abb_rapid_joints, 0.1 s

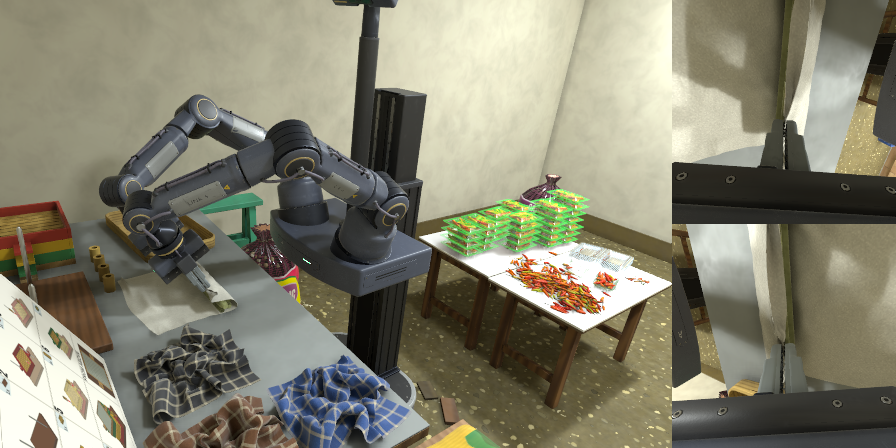R joints -10 66 16 57 -20 95 -60, 500 -40 834, -52 -1 -86, 86 3 -52, 2. L joints -2 59 14 65 -21 92 -64, 500 109 837, -50 -1 -86, -86 -3 50, 2. Torso joints 446. Base. Camera 837 997 1390, -57 -72 -39, -80 59 7
T_ROB_R: MoveAbsJ [-10.2,66.1,15.7,57.4,-20.2,94.9,-59.5], vmax, fine, tool0;
T_ROB_R: g_MoveTo 2.2;
T_ROB_L: MoveAbsJ [-2.2,59.3,14.4,64.7,-21.4,91.7,-63.5], vmax, fine, tool0;
T_ROB_L: g_MoveTo 2.1;
Set_torso [446.2];
Set_base [0.0,0.0,0.0];

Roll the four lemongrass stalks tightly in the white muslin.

T_ROB_R: MoveAbsJ [-10.2,70.2,15.5,51.5,-19.5,99.8,-60.6], vmax, fine, tool0;
T_ROB_R: g_MoveTo 3.0;
T_ROB_L: MoveAbsJ [-1.9,63.9,14.1,58.8,-20.5,96.7,-65.0], vmax, fine, tool0;
T_ROB_L: g_MoveTo 3.0;
Set_base [0.1,0.1,0.0];
